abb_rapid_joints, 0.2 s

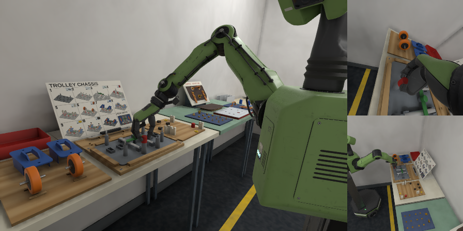R joints -31 141 112 13 114, 504 -260 93, 0 -1 -100, 78 62 -1, 15, tips 14 30 124, 24 60 124, 7 60 124, -10 43 56. Torso joints 581. Base. Camera 244 415 383, 20 -94 -26, -97 -22 6
MoveAbsJ [-31.4,140.7,112.0,13.1,113.5], vmax, fine, tool0;
g_MoveTo 15.0;
Set_thumb [14.3,29.7,124.0];
Set_index [23.9,59.5,124.1];
Set_middle [7.1,59.9,124.3];
Set_ring [-10.0,42.7,55.5];
Set_torso [581.1];
Set_base [0.0,0.0,0.0];

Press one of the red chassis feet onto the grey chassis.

MoveAbsJ [-29.8,140.2,111.2,16.8,112.2], vmax, fine, tool0;
g_MoveTo 0.0;
Set_thumb [19.1,63.8,109.4];
Set_index [21.1,47.2,119.7];
Set_middle [5.6,44.9,117.4];
Set_ring [-10.0,41.9,56.2];
Set_torso [573.3];
